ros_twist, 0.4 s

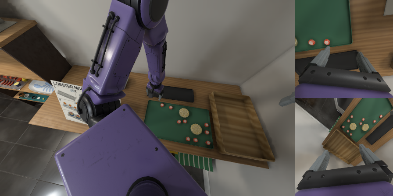R 468 -161 1278, 0 0 -100, 0 100 0, 94. L 370 292 922, 0 1 -100, -32 95 1, 84. Base. Head 49 60. Camera 94 50 1517, 33 37 -87, 75 -66 0

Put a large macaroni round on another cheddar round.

right_twist: {linear: {x: 0.000, y: 0.000, z: 0.000}, angular: {x: 0.00, y: 0.00, z: 0.00}}
right_gripper: {position: 0.094}
left_twist: {linear: {x: 0.101, y: -0.225, z: 0.000}, angular: {x: 0.00, y: 0.00, z: 0.00}}
left_gripper: {position: 0.084}
cmd_vel: {linear: {x: 0.000, y: 0.000}, angular: {z: 0.000}}
head: {pan: 0.00, tilt: 0.00}
